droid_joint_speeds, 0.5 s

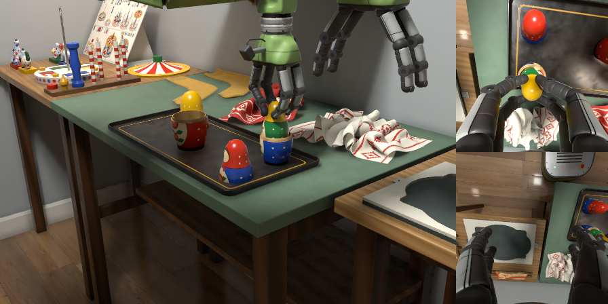R joints 21 -14 80 46 121 147 10, 479 -352 235, 0 0 -100, 0 100 0, 126, tips 18 -74 147, 18 74 147, -18 74 147, -18 -74 147. L joints -32 41 4 48 142 114 83, 558 -104 114, 0 0 -100, 2 100 0, 10, tips 19 12 145, 18 -14 146, -18 -13 146, -18 14 145. Torso joints 798. Camera -162 -755 399, 63 69 -36, 73 -68 -3

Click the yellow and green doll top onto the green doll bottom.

[0.00, 0.00, 0.00, 0.00, 0.00, 0.00, 0.00, 0.00, 0.000, 0.000, 0.000, 0.000, 0.000, 0.000, 0.000, 0.000, 0.000, 0.000, 0.000, 0.000, 0.00, 0.07, -0.10, -0.11, 0.10, -0.20, 0.10, 1.00, -0.003, 0.003, 0.001, 0.000, 0.000, 0.000, 0.000, 0.000, 0.000, 0.000, 0.000, 0.000, 0.000]
